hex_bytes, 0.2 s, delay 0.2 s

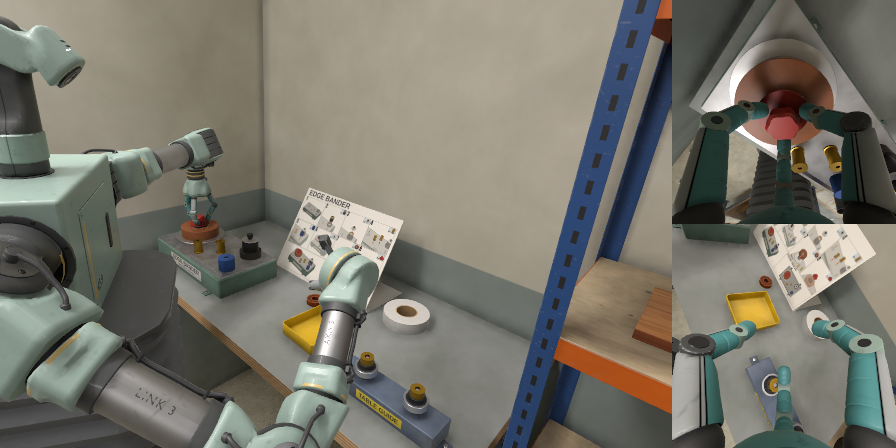R 41 443 757, 2 57 82, 100 0 -3, 72, tips 0 -44 147, 38 22 147, -38 22 147. L -467 544 1383, 1 100 0, 86 -1 51, 41, tips 0 28 146, 25 -14 146, -25 -14 146. Base. Camera 1486, 2 36 93, 100 -5 0

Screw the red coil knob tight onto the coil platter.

8008008008008008007ED800800800800800800800800800800800800800800800B2D80080D7FF800800800800800800800800800
